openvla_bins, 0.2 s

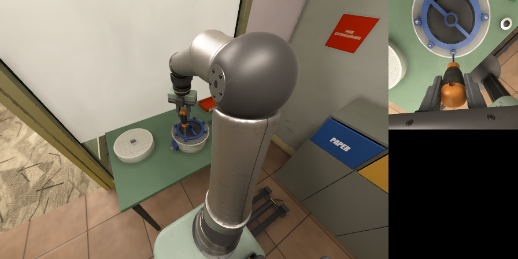R -47 -67 646, 0 69 73, 97 17 -16, 31. Base. Camera 723, 0 -68 -73

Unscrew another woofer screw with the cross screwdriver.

129 128 128 129 65 61 49 128 128 128
